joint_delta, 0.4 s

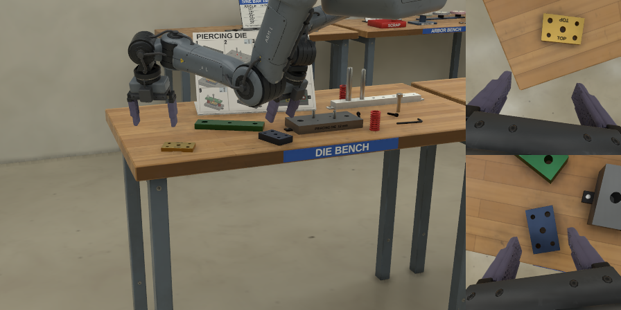R joints 54 40 -90 113 -72 -56 -14, 395 -170 84, 37 -7 -93, -19 -98 0, 72. L joints 22 -8 -2 82 41 -99 83, 559 178 117, 11 -22 -97, -88 -48 1, 94. Torso joints 611. Base. Camera -628 1274 566, 61 -73 -32, -77 -64 -1

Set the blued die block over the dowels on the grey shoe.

R496494494484528498471500 L500500500501500499500500 B500500500
